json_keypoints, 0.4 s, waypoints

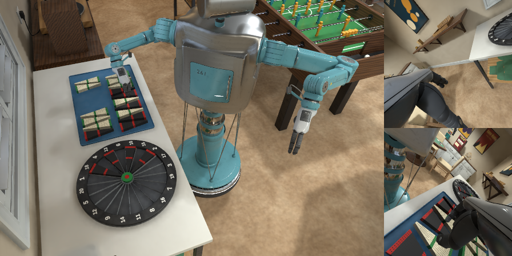R 148 -442 89, 1 0 -100, 71 70 1, 21, tips 15 22 124, 15 72 125, 7 43 74. L 353 399 271, 0 0 -100, -100 0 0, 96, tips 15 12 123, 21 -106 124, 4 -106 125. Base. Camera 1184 243 1149, -64 -20 -74, -32 95 3
{"right": {"points": [147.3, -442.3, 209.0, 133.8, -456.2, 88.8, 163.1, -427.4, 89.2], "thumb": [14.9, 21.8, 124.1], "index": [15.1, 72.4, 125.3], "middle": [6.6, 43.4, 73.6]}, "left": {"points": [352.6, 399.5, 391.1, 294.7, 399.4, 271.1, 410.7, 399.4, 271.1], "thumb": [15.1, 12.0, 123.1], "index": [21.2, -105.7, 124.2], "middle": [4.1, -106.2, 125.3]}, "base": [0.0, 0.0, 0.000]}

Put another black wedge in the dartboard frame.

{"right": {"points": [101.1, -476.7, 170.7, 85.3, -490.1, 50.7, 116.9, -463.4, 50.7], "thumb": [15.0, 21.6, 124.1], "index": [15.1, 72.2, 125.3], "middle": [6.5, 43.4, 73.4]}, "left": {"points": [352.9, 399.2, 391.1, 294.8, 399.3, 271.1, 410.8, 399.2, 271.1]}}
